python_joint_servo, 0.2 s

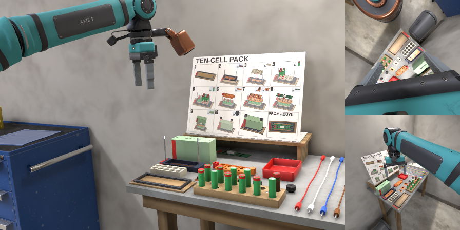R joints -21 -6 84 0 102 21, 539 179 312, 0 0 -100, 0 100 0, 110. Base. Camera 224 -847 412, 36 92 -19, 93 -37 -7
arm.servo_j([-0.360, -0.107, 1.462, 0.000, 1.786, 0.360])
arm.gripper.move(0.110)
base.move(0.000, 0.000, 0.000)

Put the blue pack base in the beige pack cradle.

base.move(0.042, -0.020, 0.000)
